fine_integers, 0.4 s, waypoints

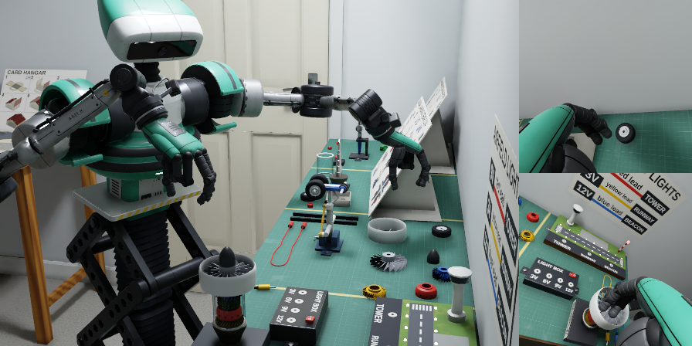R 475 -224 265, -1 0 -100, 97 25 -1, 56, tips 15 11 125, 24 82 125, 6 82 125, -10 40 66, -21 39 60. L 547 395 148, 8 -4 -100, -44 -90 0, 56, tips 15 -11 125, 24 -82 125, 6 -82 126, -10 -40 66, -21 -39 59. Base. Camera 1311 -873 617, -68 67 -29, 71 70 -2
47533,-22410,26456,-19175,-24790,39,5631,1518,1071,12464,2394,8185,12527,620,8219,12515,-995,4041,6592,-2145,3870,5990,54719,39483,14821,30398,-7123,1408,5633,1492,-1087,12466,2386,-8201,12511,606,-8241,12558,-958,-4039,6607,-2146,-3876,5924,0,0,0

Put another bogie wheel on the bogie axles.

47541,-22418,26444,-19171,-24789,40,5612,1530,1054,12465,2388,8231,12525,613,8148,12512,-999,4056,6591,-2120,3862,5988,58473,47999,6888,31217,-142,1747,5607,1417,-1070,12467,2380,-8130,12511,603,-8237,12562,-959,-4042,6583,-2130,-3876,5926,8,2,-2
